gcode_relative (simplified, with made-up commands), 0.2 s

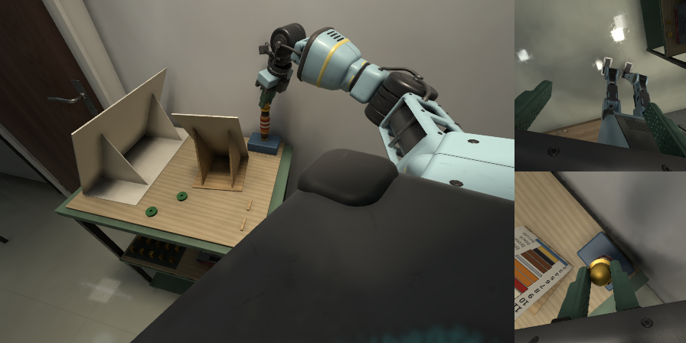R 562 -560 209, 34 0 -94, 0 -100 0, 24. L 260 239 388, 0 0 -100, 0 -100 0, 110. Base. Head -46 46. Camera 115 -58 556, 49 -50 -71, -72 -70 0

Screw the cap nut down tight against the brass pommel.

T1 G91 G1 X0.4 Y0.6 Z0.0 A-0.1 B0.0 C-20.6 S14.5
